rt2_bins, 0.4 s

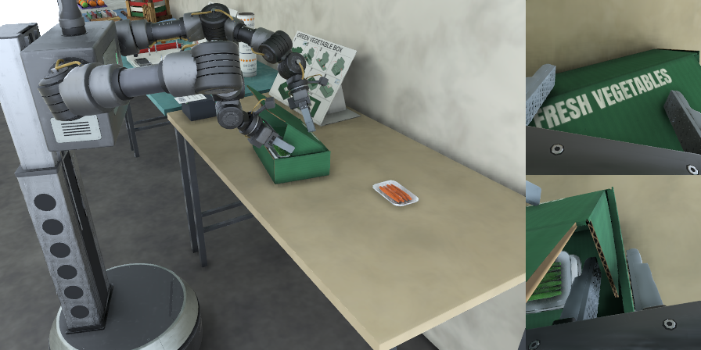R 610 -158 937, 78 10 -62, 15 -99 3, 26. L 715 -14 922, 21 -47 -86, -25 -87 42, 105. Base. Camera 391 -1337 1517, 11 86 -49, 99 -14 -3

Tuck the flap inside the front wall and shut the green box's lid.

0 116 126 138 128 128 128 194 128 128 128 128 128 128 12 128 128 128
